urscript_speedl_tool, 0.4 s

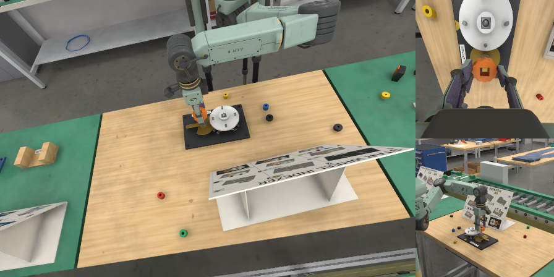R -111 562 426, 0 100 1, 13 1 -99, 49. Base. Camera 674, -12 86 49, 99 14 0

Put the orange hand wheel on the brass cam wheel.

speedl(in_tool([-0.002, 0.002, 0.048, -0.02, -0.02, 0.03]), a=5)
rq_move(169)
set_base([0.000, 0.000, 0.000])
